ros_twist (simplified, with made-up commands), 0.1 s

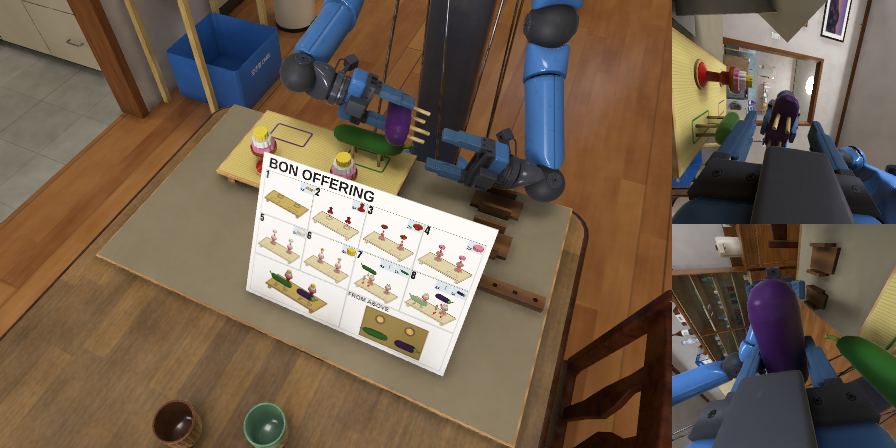R 361 16 946, -23 91 -34, 18 -30 -94, 55. L 406 115 924, 25 -93 26, -7 25 97, 74. Base. Camera 1095 247 1595, -53 -29 -80, -44 90 -3

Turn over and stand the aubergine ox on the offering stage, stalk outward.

right_twist: {linear: {x: 0.004, y: -0.094, z: 0.023}, angular: {x: -0.34, y: -0.59, z: 0.12}}
right_gripper: {position: 0.045}
left_twist: {linear: {x: -0.015, y: 0.049, z: -0.012}, angular: {x: 0.00, y: 0.00, z: 0.00}}
left_gripper: {position: 0.074}
cmd_vel: {linear: {x: 0.000, y: 0.000}, angular: {z: 0.00}}
